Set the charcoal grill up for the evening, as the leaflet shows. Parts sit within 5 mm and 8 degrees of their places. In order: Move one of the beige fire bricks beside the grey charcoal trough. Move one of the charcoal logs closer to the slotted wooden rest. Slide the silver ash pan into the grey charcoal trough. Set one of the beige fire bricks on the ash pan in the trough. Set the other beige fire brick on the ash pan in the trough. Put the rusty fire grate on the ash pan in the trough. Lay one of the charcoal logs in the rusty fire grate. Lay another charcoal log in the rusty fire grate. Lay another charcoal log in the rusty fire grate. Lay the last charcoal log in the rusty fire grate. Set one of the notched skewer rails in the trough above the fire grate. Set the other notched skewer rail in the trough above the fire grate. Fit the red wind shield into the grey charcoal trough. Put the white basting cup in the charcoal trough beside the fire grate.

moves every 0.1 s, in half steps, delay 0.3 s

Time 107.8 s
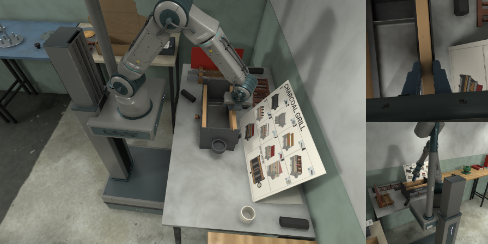C550 R559684424504593537600500490017e495568411

hold
R498500500500500500500
hold
R500492500
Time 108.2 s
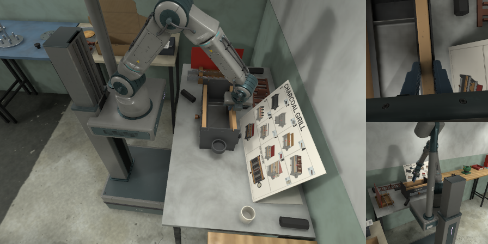C550 R559684424504593537600500490029e495568411

R500470500
R507450507500506500500
R523440524500522500500
R539450546500540502497
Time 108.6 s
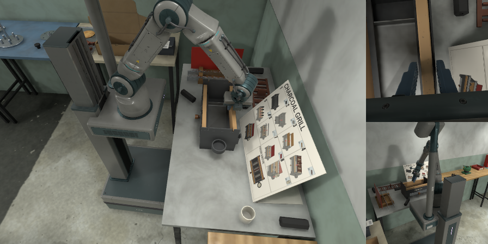C550 R559683424504593537600500490028e495568411

R551482562500552502500
R559510569498558502500
R561524569498560502500
R559524571498560500500
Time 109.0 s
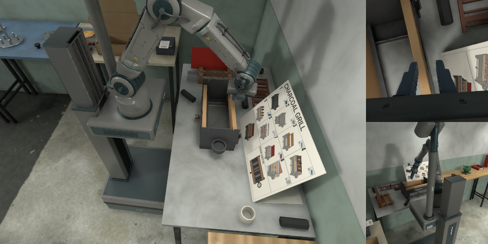C550 R565672430510593536596501472025e490564416

R557524569498560500500
R557524569498562500500
R558522567498562500500
R556522567498562500500
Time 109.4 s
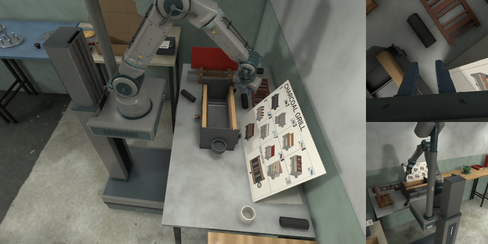C550 R577677444523593528576501435025e495566425

R558522567498560500500
R558522567498560500500
R556524567498560500500
R552526566498560500500
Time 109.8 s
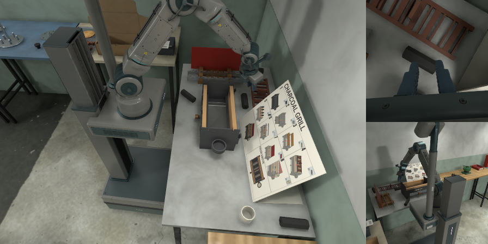C550 R589681458531594516542501409025e502571441

R547536561498556500500
R539544548498544500500
R523548526500526500500
R510538508
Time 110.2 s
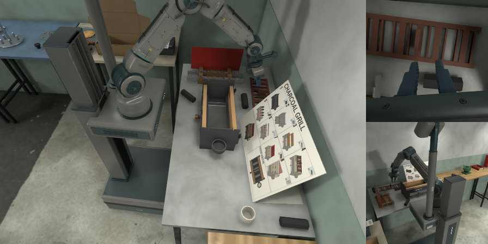C550 R600687471534594501502501400025e507582464

R500520500
R500504500500500500500
hold
hold
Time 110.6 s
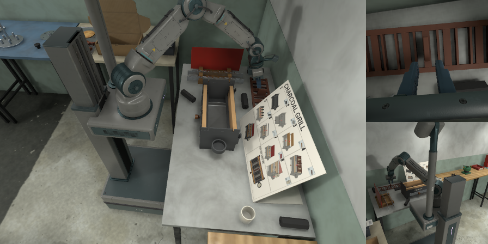C550 R604695477533594495486500401025e511593475

R517512495501500494500
R533524494500502490500
R535536494
R526538497
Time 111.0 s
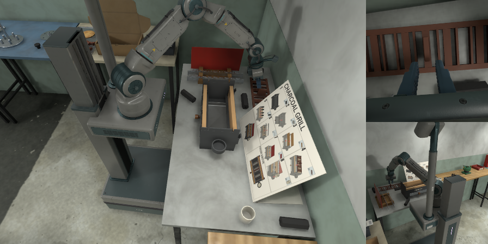C550 R605695477533594495486500401025e511593476

R518538497
R514534498
R510526498
R504520497e505516507
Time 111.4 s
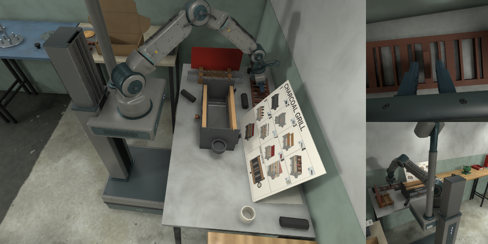C550 R611702476537593495485501401025e515599476

R500510500
hold
hold
R500500498500500500475
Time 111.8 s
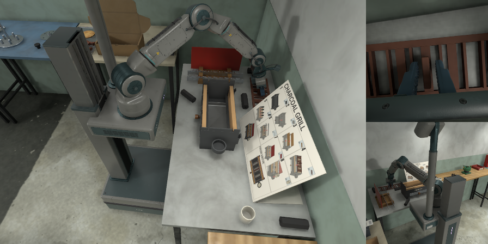C550 R613708475537593495485501401025e518604476

hold
hold
hold
hold
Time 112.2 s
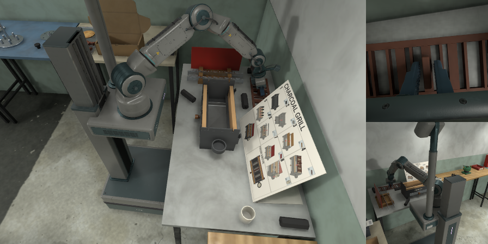C550 R613708475537593495485501401010e518604476

hold
R496478501
R490454500
R478418502
R464394502
R456378506
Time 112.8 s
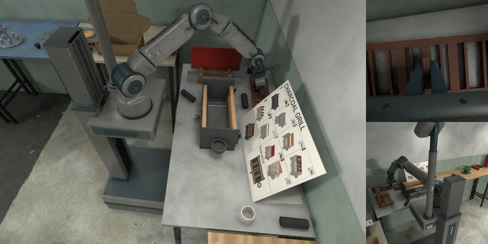C550 R612706475537593495485501401010e518604476

R452374504
R452372502
R449374501
R442380492
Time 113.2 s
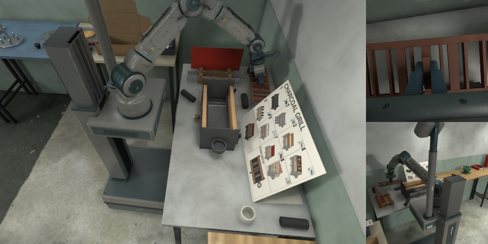C550 R605686476537593495485501401010e508591476

R431390476502498502500
R418414451503498504500
R413442430503498504500
R410476414503498506500e432446437
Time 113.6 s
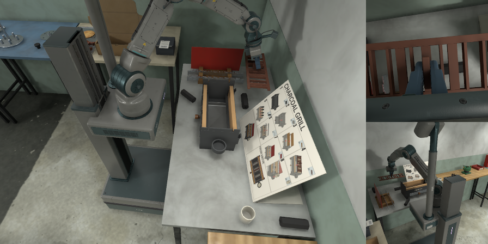C550 R594662475537593495485501401010e493575472

R411498408505498507500
R414516401503498508500
R416522401503498508500
R416522403503498508500
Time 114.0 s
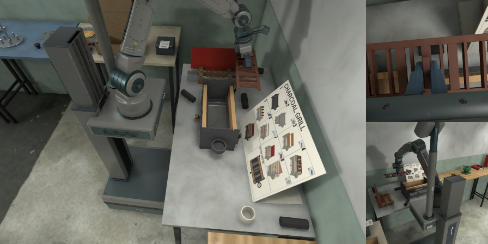C550 R576653461534594498487503401010e478562460

R416522405503498508500
R421520408503498508500
R429518419503498506500
R447512440503498504500
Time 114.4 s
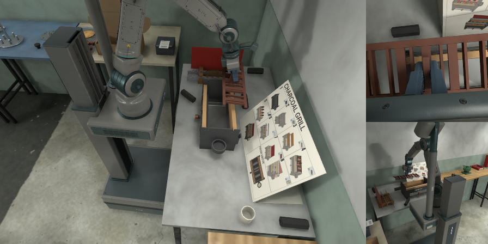C550 R559658442529596501488505401010e469555446

R464508460
R484502480500500502500
hold
hold
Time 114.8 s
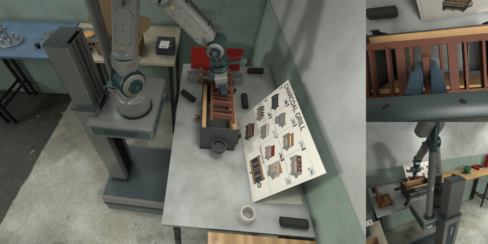C550 R546662427526596504490507401010e462553436

hold
hold
hold
R500506500
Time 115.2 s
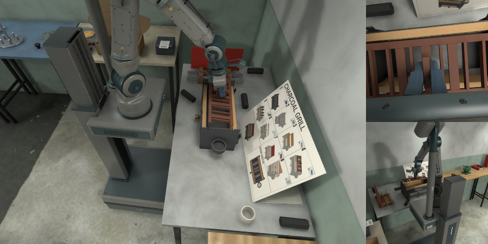C550 R545663425525597504490507401010e461553435

R500514498
R499522494
R501524492
R499530494498500500500
R500538498496500501500
R498548502494500501500
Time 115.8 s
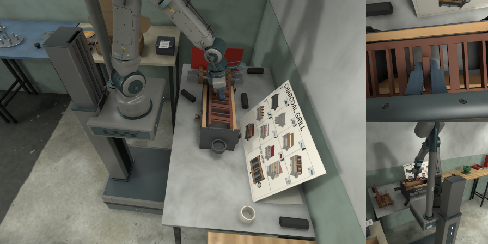C550 R545666425525597504490507401010e463553437

R499554504492500501500
R499550504492500501500
R498540502e536516522
R502526500e528512511
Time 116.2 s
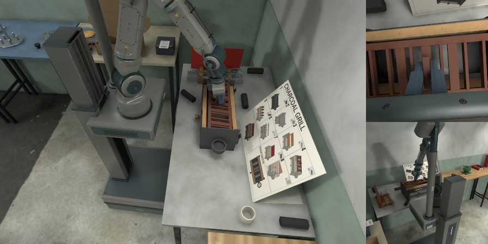C550 R545674424525597501490504401010e470555440

R506518499500500498500e523510502
R504520499499500492500e516506489
R498524500500500486500e510504476
R498522500500500486500e509502468
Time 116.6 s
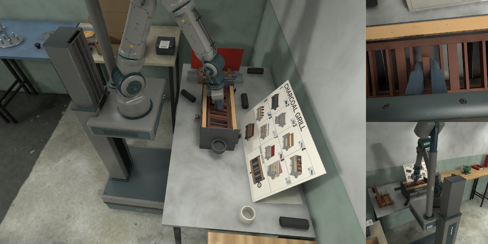C550 R545683425525597498490501401010e479558444

R498516498498500490500e508502464
R496516499499500492500e510502456
R494516499499500492500e508504440
R494512499501500492500e505506436
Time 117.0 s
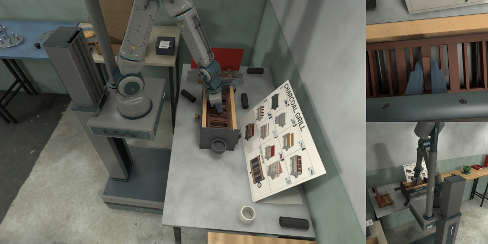C550 R545688425532595498490501401010e481559440

R496510499e507508450
R498510500e511508468
Re508506486
hold
